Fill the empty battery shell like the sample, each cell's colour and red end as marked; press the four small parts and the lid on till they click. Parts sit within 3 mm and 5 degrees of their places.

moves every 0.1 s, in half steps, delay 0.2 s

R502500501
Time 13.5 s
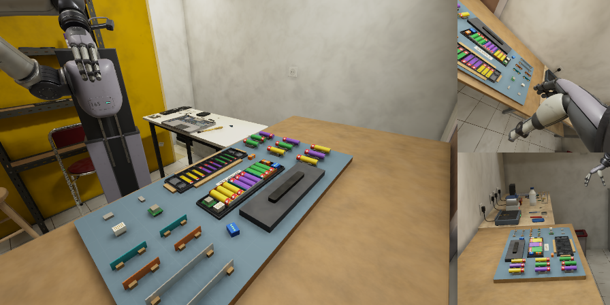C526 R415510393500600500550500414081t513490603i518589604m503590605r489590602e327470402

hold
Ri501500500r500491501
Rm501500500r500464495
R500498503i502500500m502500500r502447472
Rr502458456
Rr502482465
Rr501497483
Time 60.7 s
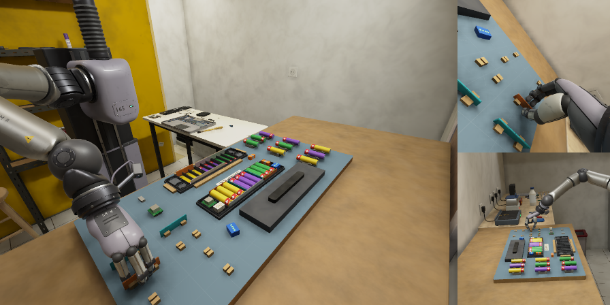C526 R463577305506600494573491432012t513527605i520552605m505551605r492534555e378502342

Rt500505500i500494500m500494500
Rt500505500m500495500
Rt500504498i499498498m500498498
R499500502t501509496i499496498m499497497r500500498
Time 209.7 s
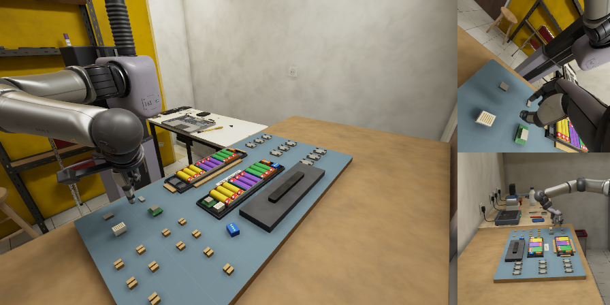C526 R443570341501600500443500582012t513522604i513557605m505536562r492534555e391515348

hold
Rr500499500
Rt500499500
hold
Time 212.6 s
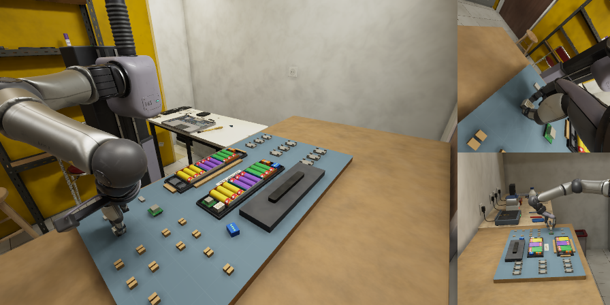C526 R442577328500600500426500567003t513529604i514551605m506536558r492533552e399516348

Rm500500497r500500498
hold
Rm500500498r500500498
hold
hold
R498498503m500501499r500501499
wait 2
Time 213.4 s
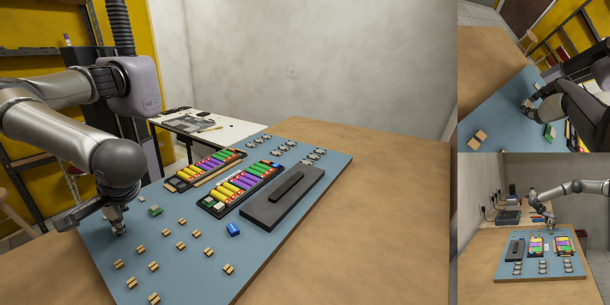C526 R442577328500600500426500567003t513529604i514551605m506536554r492533549e399516348

hold
Rr499501499
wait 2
R500486503
R502476504
R506460512
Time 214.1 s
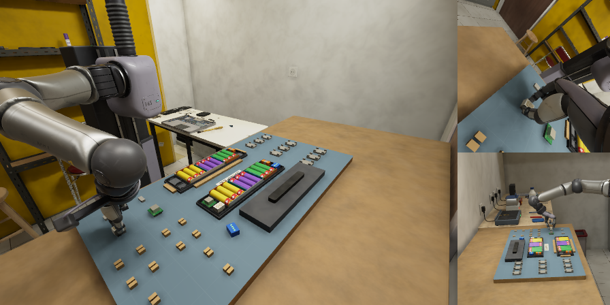C526 R442577328500600500426500567003t513529604i514551605m506537553r491535547e399516348

R514452524
R527454546
R542460570
R558472595
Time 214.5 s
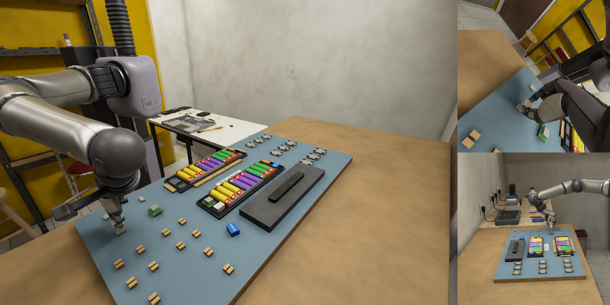C526 R443573329500600500426500567003t513529604i514551605m506537553r491535547e398515348

R567480613500502500500
R572492622
R573500625
R568508618
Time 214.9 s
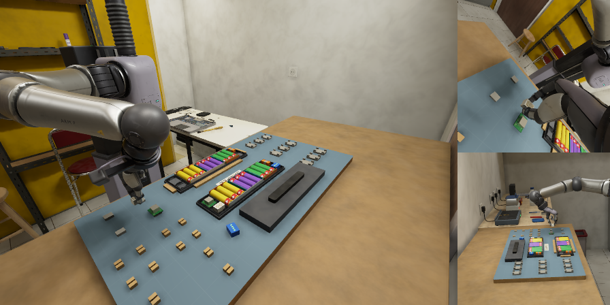C526 R451568342500600499426500567003t513529604i514551605m506537553r491535547e401513348

R559514607
R545520583502502501500
R533522559
R519522535
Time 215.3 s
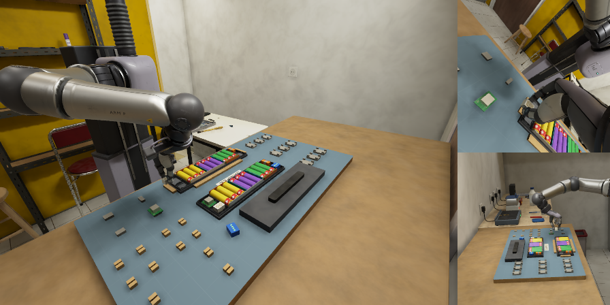C526 R462568360500600499426500568003t513529604i514551605m506537553r491535547e409512349

R509520517
R502514507
hold
hold
